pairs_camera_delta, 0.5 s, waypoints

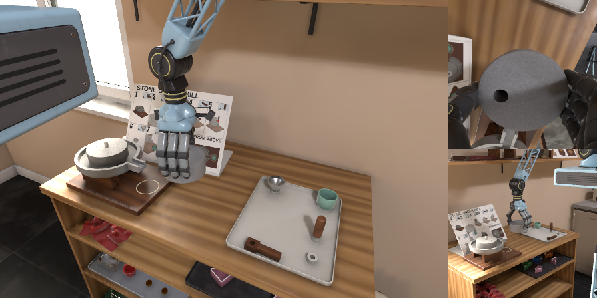R -121 25 781, 3 86 50, -18 50 -85, 121, tips 0 -73 176, 30 67 178, 0 71 178, -30 66 178. Camera 596, 2 -86 -51

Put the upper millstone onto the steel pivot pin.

position x=-132 y=-51 z=+19 rotation rx=+0.5 ry=-29.8 rz=-17.8 grip=-15 thumb thumb_x=+0 thumb_y=+35 thumb_z=+0 index index_x=+0 index_y=-20 index_z=+1 middle middle_x=+0 middle_y=-18 middle_z=+2 ring ring_x=+0 ring_y=-21 ring_z=+0
